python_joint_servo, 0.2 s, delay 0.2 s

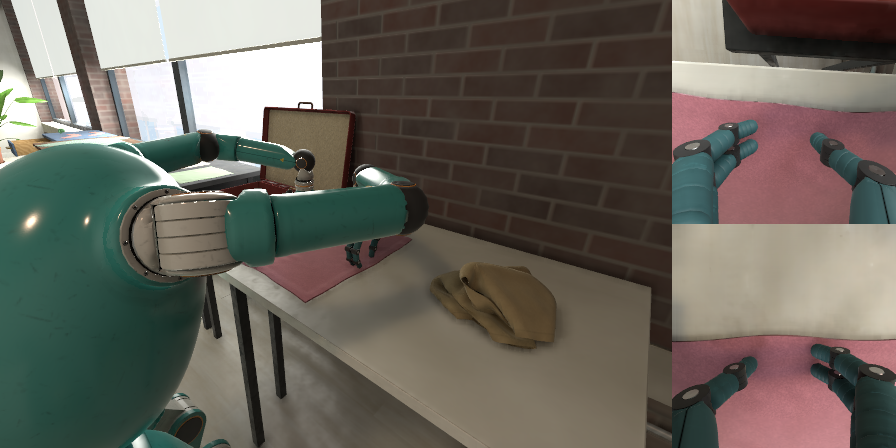R joints 104 50 -73 81 88 -86 -126, 585 -135 104, 0 0 -100, -100 0 0, 56, tips 0 -37 145, 12 36 146, -12 36 146. L joints 113 48 -85 79 -84 81 55, 589 111 115, 0 1 -100, 100 -1 0, 55, tips 0 37 145, 12 -36 147, -12 -36 147. Torso joints 379. Base. Camera -89 -630 552, 69 62 -38, 67 -75 0
right.servo_j([1.822, 0.875, -1.282, 1.414, 1.536, -1.504, -2.200])
right.gripper.move(0.056)
right.move_thumb(0.000, -0.037, 0.145)
right.move_index(0.012, 0.036, 0.146)
right.move_middle(-0.012, 0.036, 0.146)
left.servo_j([1.975, 0.837, -1.484, 1.373, -1.471, 1.408, 0.952])
left.gripper.move(0.055)
left.move_thumb(0.000, 0.037, 0.145)
left.move_index(0.012, -0.036, 0.147)
left.move_middle(-0.012, -0.036, 0.147)
torso.move(0.379)
base.move(0.000, 0.000, 0.000)

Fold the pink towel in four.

right.servo_j([1.815, 0.872, -1.284, 1.412, 1.531, -1.497, -2.200])
left.servo_j([1.969, 0.836, -1.486, 1.374, -1.476, 1.401, 0.953])
left.gripper.move(0.056)
left.move_index(0.012, -0.036, 0.146)
left.move_middle(-0.012, -0.036, 0.146)
